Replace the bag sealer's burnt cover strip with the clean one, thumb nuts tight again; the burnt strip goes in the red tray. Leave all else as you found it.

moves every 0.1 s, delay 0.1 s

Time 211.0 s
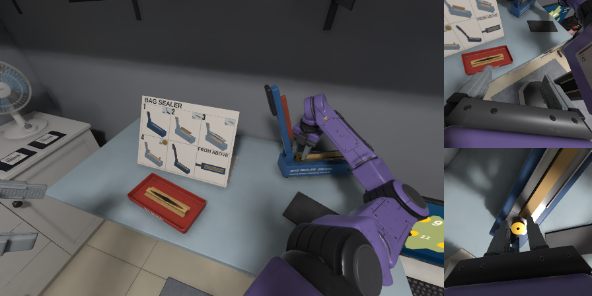C540 R576629396500600500576500435033e599595317 L422571296569562538550497414094e383553192

R502501498500545500500e499505499
R502501497500564500500
R501501496500570500500
R501501496500570500500
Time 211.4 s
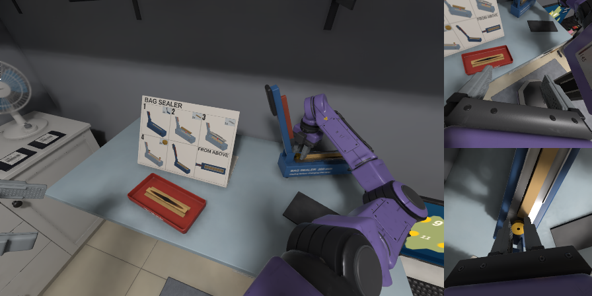C540 R577629395500600500549500413024e599596317 L422571296569562538550497414094e383553192

R500501496501570500500
R499501496501570500500
R499501496501566500500
R499501497500547500500
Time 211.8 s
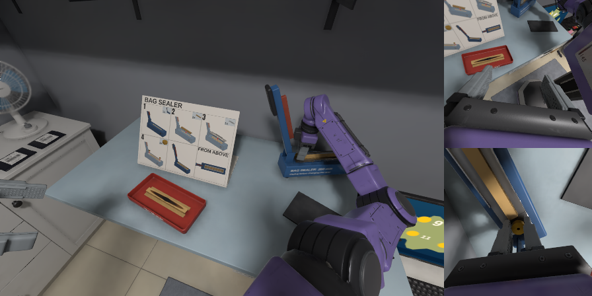C540 R577629394500600500467500406024e596602316 L422571296569562538550497414094e383553192

R499501498500520500510
R500501499500484500509
R501501500500455500500
R501500502500437500500e509482499
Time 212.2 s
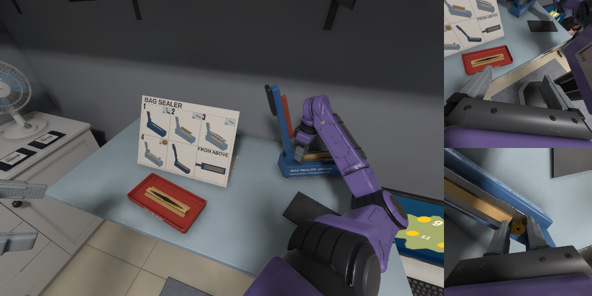C540 R577629393500600500437500423033e595604317 L422571296569562538550497414094e383553192

R501500504500431500500
R500500504500430500500
R499501504500430500500
R498501503500430500500
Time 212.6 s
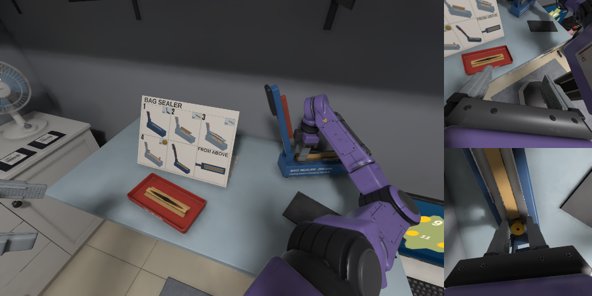C540 R577629394500600500509500400033e598599316 L422571296569562538550497414094e383553192

R498501503500434500500
R499501502500453500500
hold
R500501500500493500500
